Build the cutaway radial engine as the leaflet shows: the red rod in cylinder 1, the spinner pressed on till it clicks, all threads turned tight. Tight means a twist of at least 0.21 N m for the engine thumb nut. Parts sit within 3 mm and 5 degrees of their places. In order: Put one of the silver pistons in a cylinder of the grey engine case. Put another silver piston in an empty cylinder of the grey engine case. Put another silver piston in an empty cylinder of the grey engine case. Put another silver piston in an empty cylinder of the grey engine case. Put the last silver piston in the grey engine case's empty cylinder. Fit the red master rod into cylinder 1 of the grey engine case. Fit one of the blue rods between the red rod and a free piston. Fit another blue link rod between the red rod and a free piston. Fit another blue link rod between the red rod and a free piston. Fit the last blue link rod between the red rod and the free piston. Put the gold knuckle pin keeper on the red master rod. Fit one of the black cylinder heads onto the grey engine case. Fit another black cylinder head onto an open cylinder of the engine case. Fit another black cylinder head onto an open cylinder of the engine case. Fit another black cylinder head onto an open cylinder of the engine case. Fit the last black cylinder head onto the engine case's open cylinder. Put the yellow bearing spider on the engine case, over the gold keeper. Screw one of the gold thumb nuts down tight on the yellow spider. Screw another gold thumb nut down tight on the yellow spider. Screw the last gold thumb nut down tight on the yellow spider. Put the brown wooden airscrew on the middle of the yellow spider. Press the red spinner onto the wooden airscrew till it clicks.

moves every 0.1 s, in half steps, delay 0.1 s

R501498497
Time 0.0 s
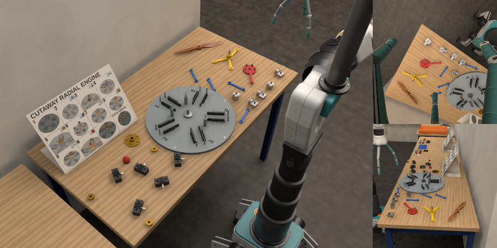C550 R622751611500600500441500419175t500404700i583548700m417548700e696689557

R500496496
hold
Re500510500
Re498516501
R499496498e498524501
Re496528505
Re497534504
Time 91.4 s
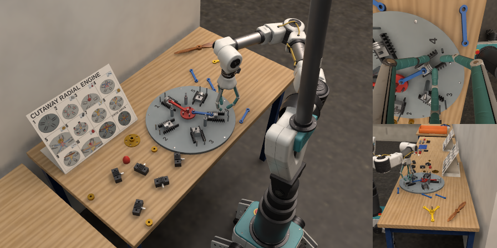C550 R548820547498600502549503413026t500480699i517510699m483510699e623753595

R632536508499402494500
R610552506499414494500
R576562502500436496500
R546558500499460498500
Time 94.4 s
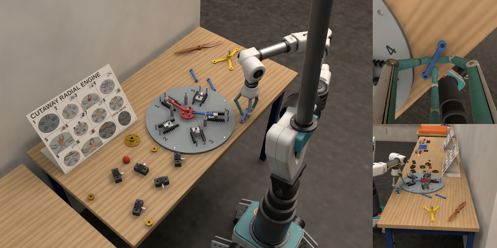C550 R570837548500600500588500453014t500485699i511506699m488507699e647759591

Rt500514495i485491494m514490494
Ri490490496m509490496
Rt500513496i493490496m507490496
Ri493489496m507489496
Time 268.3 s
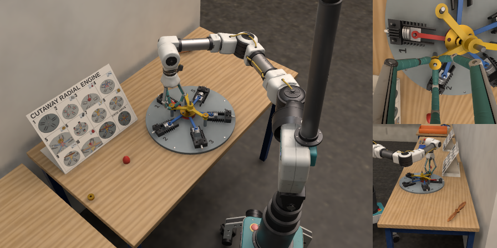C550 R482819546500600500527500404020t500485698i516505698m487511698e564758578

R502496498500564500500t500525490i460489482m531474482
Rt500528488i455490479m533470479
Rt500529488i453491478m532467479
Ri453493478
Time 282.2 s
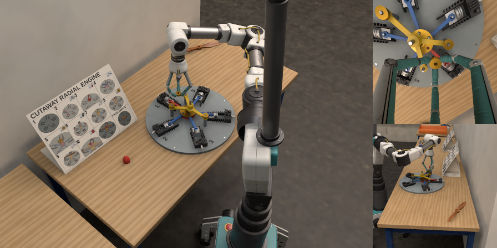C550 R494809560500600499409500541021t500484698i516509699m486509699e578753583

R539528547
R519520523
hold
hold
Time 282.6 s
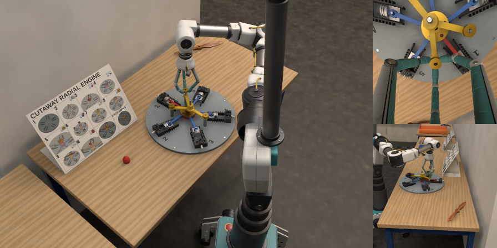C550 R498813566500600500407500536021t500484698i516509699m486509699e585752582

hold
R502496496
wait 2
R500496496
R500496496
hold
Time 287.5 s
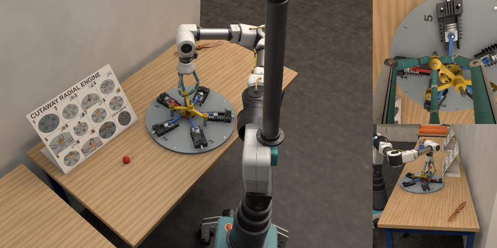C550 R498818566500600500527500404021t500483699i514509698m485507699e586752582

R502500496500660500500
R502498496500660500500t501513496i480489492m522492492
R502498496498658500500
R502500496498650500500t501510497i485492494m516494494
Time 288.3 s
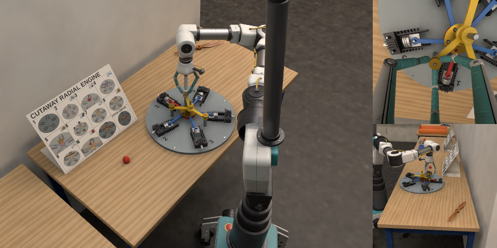C550 R498818566500600500412500452024t500481699i516509698m484509699e585752582

R500498498500456502500t500498500i501502500m498500500
R502498498500426502500t500496500i503503500m497501500
R502498496500394500500m497502500
R502496496500372500500t500497500i503501500m497502500
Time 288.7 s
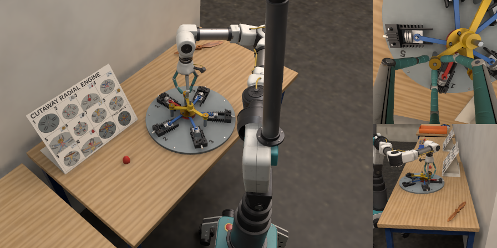C550 R498818566500600500427500432030t500478699i518511698m481510699e586752582

R500496498502358500500i502500501m498502501e500508502
R500496498502350500500t500499501i502500501
R502496498502348500500t500499501
R502498498502346500500m500501500
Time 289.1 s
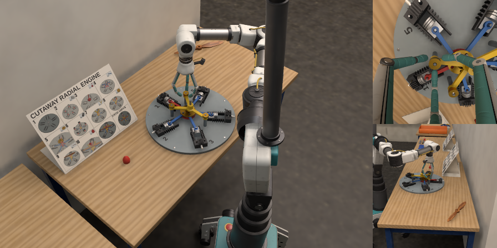C550 R498818566500600500506500400036t500475700i521512699m478512700e586752582

R502498498500346500500
R502498498500346500500
R502498498500348500500
R502496496502348500500
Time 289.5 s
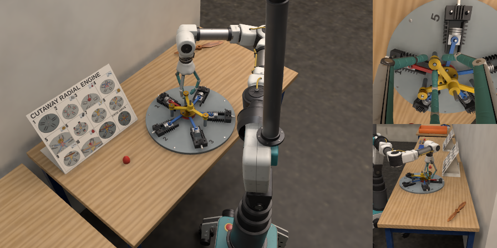C550 R498818566500600500578500438037t500475700i521512699m478513700e586752582

R500496496502348500500
R502498496502346500500e502502500
R500498498500346500500
R502498498500346500500
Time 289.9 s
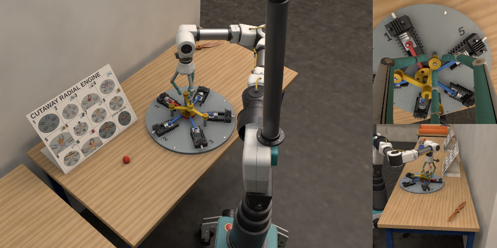C550 R498818566500600500599500517037t500475700i521512699m478513700e586752582

R502496498500348500500
R502496498500348500500
R502496498500346500500e500502500
R500498498500346500500
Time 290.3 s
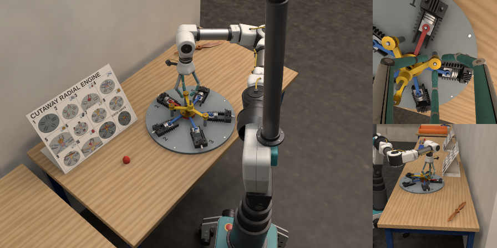C550 R498818566500600500553500585037t500475700i521512699m478513700e586752582

R502498498500346500500
R502498498500348500500
R502498498502348500500
R502496496502348500500t500502500i498499500m502499500e500502500
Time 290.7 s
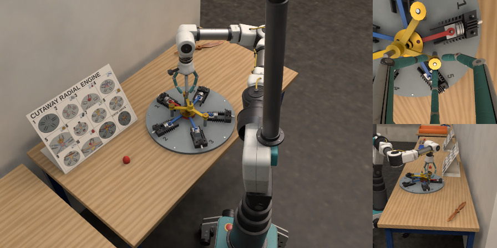C550 R498818566500600500482500598037t500475700i521512699m478513700e586752582

R500496496500346500500t500506498i494497498m506496498
R500496498500354500500t500502500i499499500m502499500
R502498498500392500500
Ri502501501
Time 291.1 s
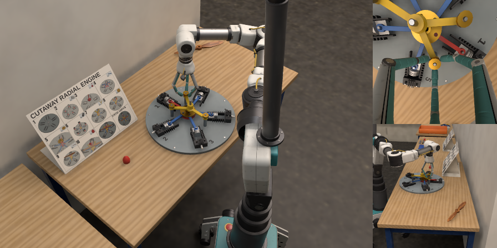C550 R498818566500600500412500548031t500478700i519511699m481511699e586752582

hold
hold
hold
hold
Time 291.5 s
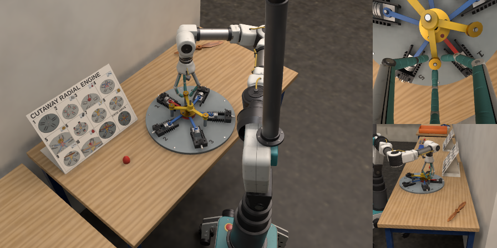C550 R498818566500600500408500538032t500477700i519511699m481511700e586752582

R500494498t500505500i496498500m504497500
R500494498500504500500
R500494498500520500500i496498500
R502496498500544500500t500505498i495497498m505497498
R502496498500582500500t500509497i489494496m511494496
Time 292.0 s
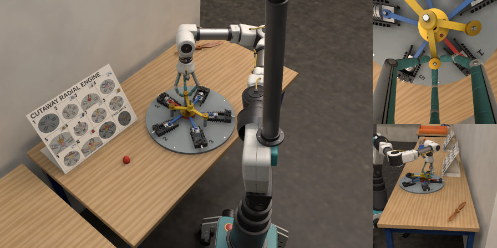C550 R498818566500600500411500546024t500482700i517509700m484509700e586752582

R502496498500618500500t500509497i488495496e502508502
R502496498500642500500t500510497i486494496m512492496
R502496498500654500500i485494495m512491495
R502496498500658500500
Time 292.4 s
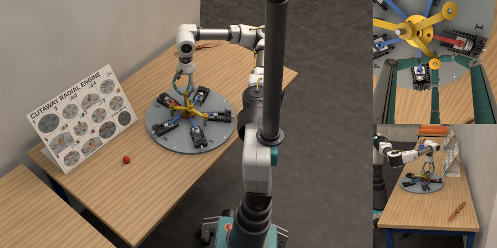C550 R498818566500600500461500592022t500483699i516508699m486509699e585753582

R502496498500658500500i486495495m511491495
R502496498500658502500
R502496498500658502500
R502496498500658500500
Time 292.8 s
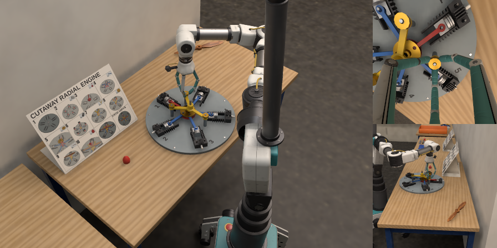C550 R498818566500600500545500589022t500483699i516508699m485508699e586752582

R502496498500660500500
R502496498500660500500e500506502
R502496498500660500500
R502496496500658500500
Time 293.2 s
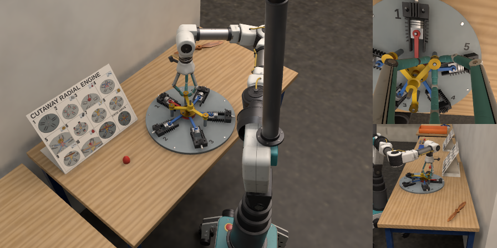C550 R498818566500600500598500522022t500483699i515508699m485508699e586752582

R502496496500658500500
R502496496500658500500t500510497i486496496m513491495
R502496498500658500500
R502496498500658500500
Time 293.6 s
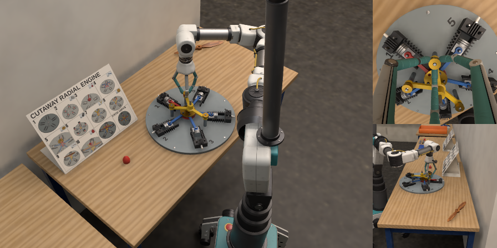C550 R498818566500600500580500440022t500483699i515509699m485508699e586752582

R500496498500660500500
R500496498500660500500
R500496496500660502500e502504500
R500496496500658502500
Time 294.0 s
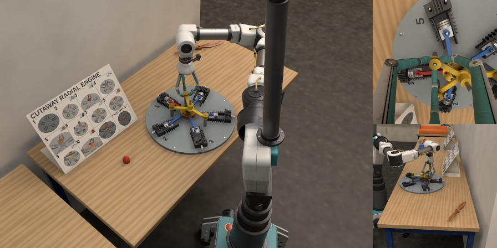C550 R498818566500600500505500400022t500483699i515509699m485508699e586752582

R502496498500658502500
R500496498500658500500t500511496i485493494m514491494
R500496498498650500500t500508497i488494496m512493496
R500496498500610500500t500503499i496498499m504497499
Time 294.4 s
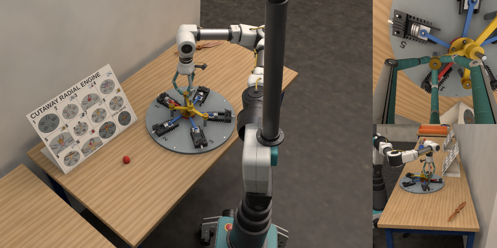C550 R498818566500600500428500431021t500483699i516508699m485509699e586752582

Rt500499500i500501500m499500500
R502496498500518500500t500499500i500502500m498500500
R502496498500488500500t500498500i501502500m498500500
R502496498500456500500t500498500i501502500m498501500
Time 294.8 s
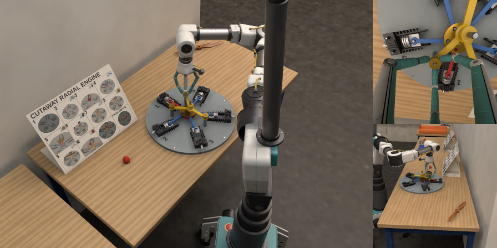C550 R498818566500600500413500450026t500481699i518510700m483509699e586752582

R502496498500426500500t500495500i504503500m496502500
R502498498500394500500t500495500m496503500e502508502
R502498498500372500500m497502500
R500498496500358500500i501500500
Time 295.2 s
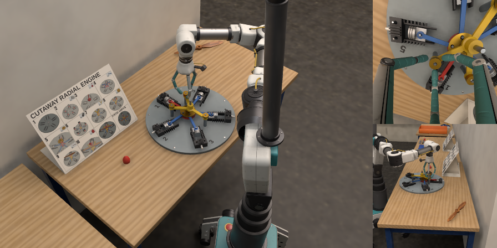C550 R498818566500600500447500415036t500476699i521513700m479512699e586752582

R502498496502350500500
R500498496502348500500
R502496498502346500500
R502496498500346500500
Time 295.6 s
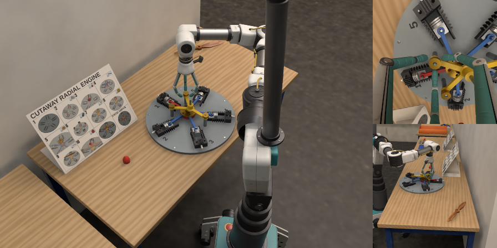C550 R498818566500600500526500404036t500475699i522512700m479512699e586752582

R502496498500346500500
R502496498500348500500
R502498498502348500500
R502498496502348500500e504508502
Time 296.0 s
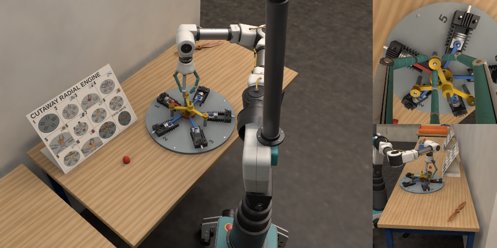C550 R498818566500600500590500455036t500475699i522512700m479512699e586752582

R500498496500346502500
R500496498500346500500
R502496498500346500500
R502496498502348500500
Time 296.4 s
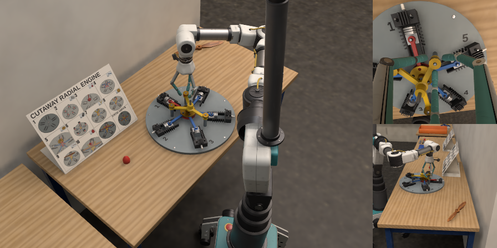C550 R498818566500600500596500527037t500475699i522512700m479512699e586753582

R502498498500348500500
R502498498500346500500
R502498498500346500500
R502496498500346500500
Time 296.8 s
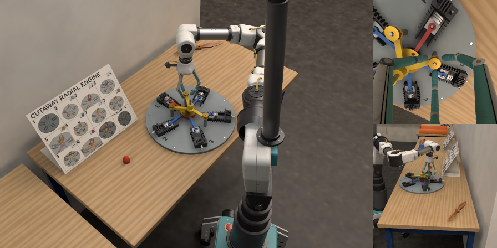C550 R498818566500600500534500594037t500475699i522512700m479512699e586752582

R502496496502348500500
R502498496502348500500e502508502
R500498498500346500500t500502500i498499500m502499500
R500496498500346500500i495497499m504498499
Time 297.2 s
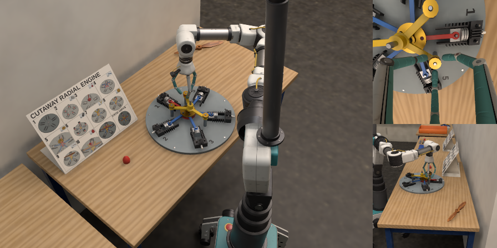C550 R498818566500600500452500588036t500476699i521512700m479512699e586753582

R502496498500354500500t500508498i489494497m511494497
R502498496500394500500t500501500i498499500m502499500
R502498498500440500500i503502501m497502501
R502498498500476500500t500496501i505501501m496503501
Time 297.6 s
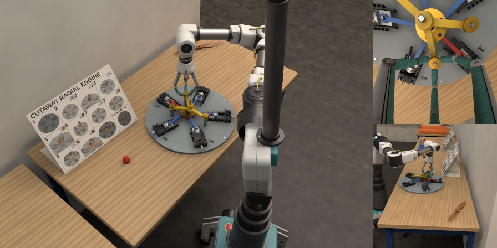C550 R498818566500600500409500541028t500479699i517511699m482510699e586753582

Rt500498501
Rm499500500
hold
R502496496t500505500i496498500m504498500
hold
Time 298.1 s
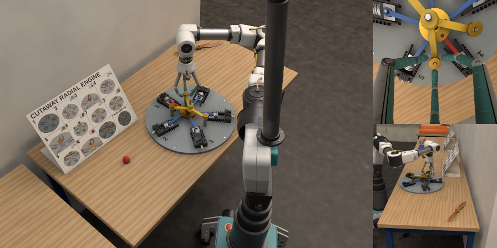C550 R498818566500600500408500538031t500478700i519511699m481511699e586752582

R502496496500512500500t500505500i496498500m504498500
R502496496500530500500t500502499i497498499
R502496498500564500500t500508497i490494496m510494496
R502496498500602500500t500514495i482490493m517489493
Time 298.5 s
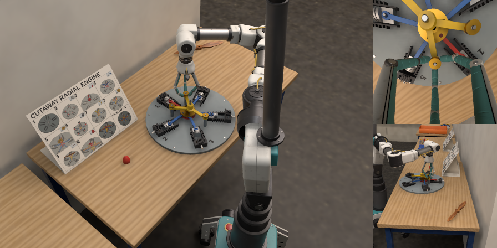C550 R498818566500600500414500550023t500483699i516509699m484510699e586752582

R500496498500632500500t500515495i479490492m519487492
R502496496500648500500
R500496496500656500500
R502496498500658500500e500502500
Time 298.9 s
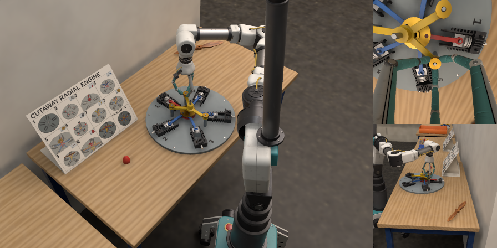C550 R498818566500600500472500596021t500484698i515508699m485510699e586752582

R502496498500658500500
R502496498500658502500
R502496498500658500500
R502496498500660500500
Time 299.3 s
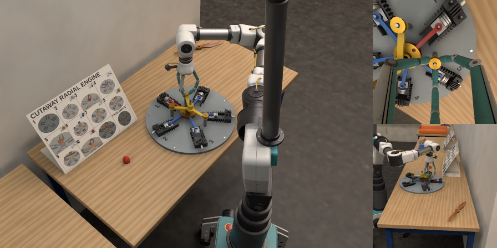C550 R498818566500600500555500584021t500483699i515508699m485510699e586752582

R502496498500660500500m517487493e502506502
R502496498500660500500
R502496496500658500500
R502496496500658500500
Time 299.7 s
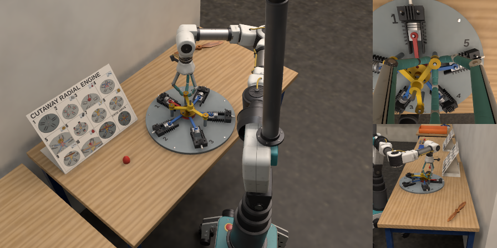C550 R498818566500600500599500511021t500483699i515508699m485509699e586753582

R502496496500658500500
R502496498500658500500
R502496498500658500500i482490493m517486492
R502496498500660500500
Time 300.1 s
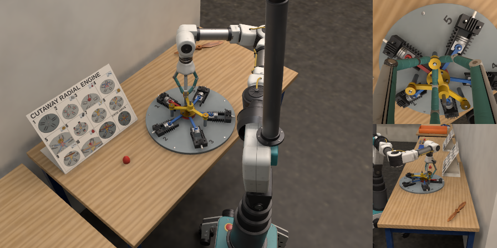C550 R498818566500600500580500440021t500483699i515508699m485509699e586752582

R502496498500660500500
R502496498500660500500e500502500
R502496498500658500500
R502496498500658500500
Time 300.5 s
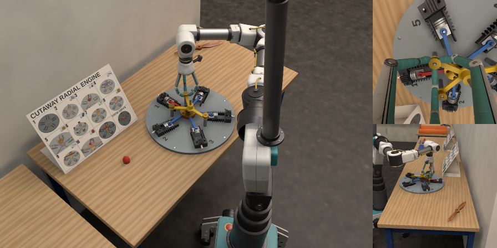C550 R498818566500600500494500400021t500483699i514509699m485509699e586752582

R502496498500658502500
R502496498500660502500
R502496498500632500500t500507498i491495497m509493497e502506502
R502496498500586500500t500499500i499500500m500500501
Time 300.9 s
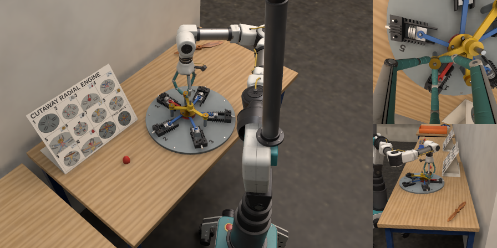C550 R498818566500600500427500432021t500483698i514509699m485509699e586752582

R502496498500536500500i501500500m499500500
R502496498500502500500t500498500i501501500m499500500
R502498496500472500500t500498500i501501499m498500499
R500498498500442500500t500497500i502502500m498501500
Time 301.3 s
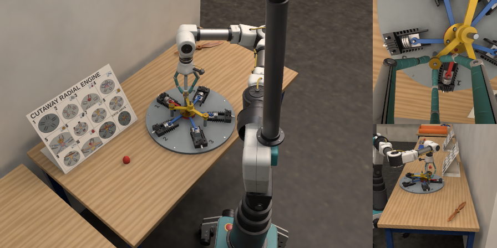C550 R498818566500600500414500448026t500481699i517510699m482510699e586752582

R500498498500410500500t500496500i504502500m496502500
R502496498500382500500t500496500
R502496496500364500500
R502498496502352500500i501501500
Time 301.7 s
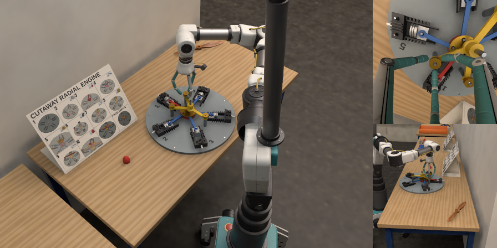C550 R498818566500600500455500411035t500476699i521512699m479512699e586752582

R502496496502348500500i501501500
R502498498502346500500t500499500
R502498498500348500500e502504500
R500498498500348500500
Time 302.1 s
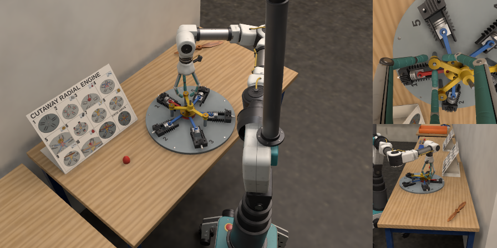C550 R499818566500600500537500407037t500475699i522513699m479512699e586752582

R500496498500348500500
R502496498502346500500
R502496496502346500500
R502498496502346500500
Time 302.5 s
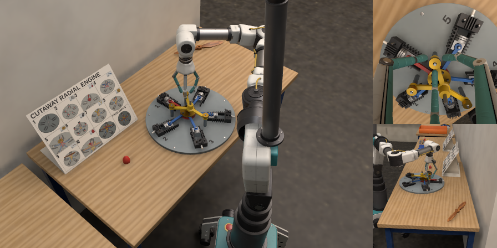C550 R498818566500600500594500465037t500475699i522513699m479512699e586752582

R502498498500348500500
R500498498500348500500e504506502
R502496498500348500500
R502496498500346500500
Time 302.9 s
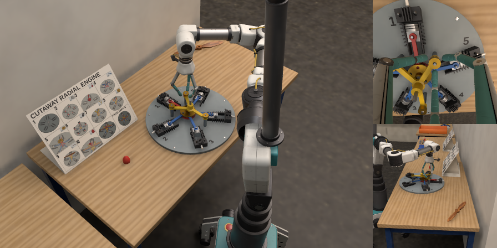C550 R498818566500600500593500537037t500475699i522513699m479512699e586752582

R502496498500346500500
R502498498500346500500
R500498498500346500500
R502498498502346500500
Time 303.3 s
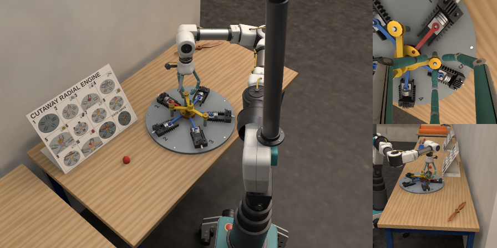C550 R498818566500600500524500597037t500475699i522513699m479512699e586752582

R500496496502348500500
R502496496502348500500e502502500
R502498498500348500500t500499500m501500500
R502498498500346500500t500504499i494496498m507496498
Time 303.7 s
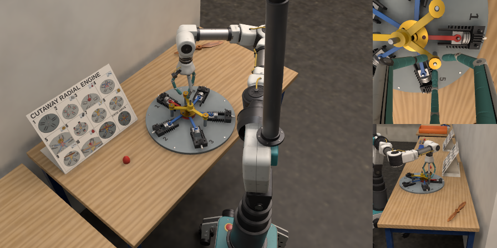C550 R498818566500600500444500583037t500475699i522513699m479512699e586752582

R502498498500372500500t500501500i499499500m502499500
R502496498500416500500t500501500i498499500m502498500
Rt500507499i491495498m509495498
Rt500499500i500500501m500500501
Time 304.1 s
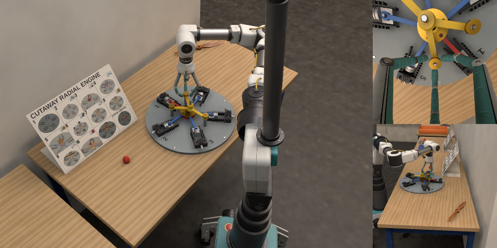C550 R498818566500600500408500540027t500478698i517510698m484509699e586752582

Rt500504499i494496498m507496498
Rt500497502i504502502m496503501
Rt500500501i502501501m498501500
R502498496t500502501m499501501
R502498496500504500500t500505500m500501500
